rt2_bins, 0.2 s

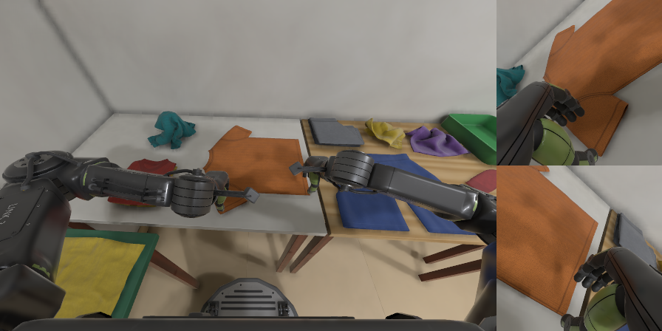R 432 -196 842, 2 -1 -100, 100 -5 2, 47, tips 15 16 124, 21 78 125, 4 78 125, -12 78 122, -27 80 109. L 370 76 845, 2 -1 -100, -100 4 -2, 47, tips 15 -16 124, 21 -78 125, 4 -78 125, -12 -79 122, -27 -80 109. Base. Camera 100 0 1297, 66 0 -75, 0 -100 0

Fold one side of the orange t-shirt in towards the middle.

0 128 129 116 128 127 127 131 128 128 128 128 128 128 128 128 128 128 128 128 128 128 128 129 128 116 128 127 126 130 128 128 128 128 128 128 128 128 128 128 128 128 128 128 128 128 128 128
